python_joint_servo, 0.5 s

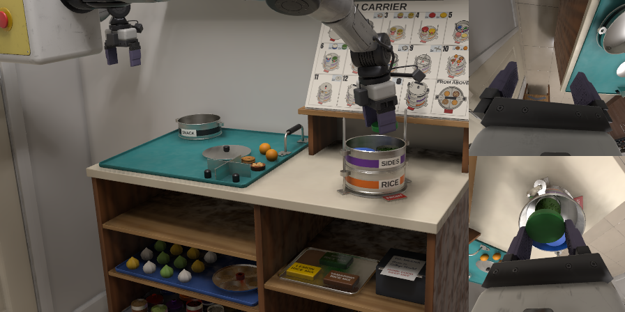R joints 88 74 -119 79 90 -52 45, 471 -619 152, 13 -8 -99, -62 -78 -2, 59. L joints 53 43 -50 92 64 -103 37, 559 299 238, 0 0 -100, 0 -100 0, 94. Torso joints 489. Base. Camera -860 -1215 532, 76 58 -29, 60 -80 -5
right.servo_j([1.528, 1.298, -2.076, 1.373, 1.566, -0.913, 0.788])
right.gripper.move(0.059)
left.servo_j([0.934, 0.743, -0.866, 1.608, 1.114, -1.803, 0.647])
left.gripper.move(0.094)
torso.move(0.489)
base.move(0.000, 0.000, 0.000)

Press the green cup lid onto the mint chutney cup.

right.servo_j([1.466, 1.265, -2.075, 1.314, 1.592, -0.855, 0.767])
right.gripper.move(0.049)
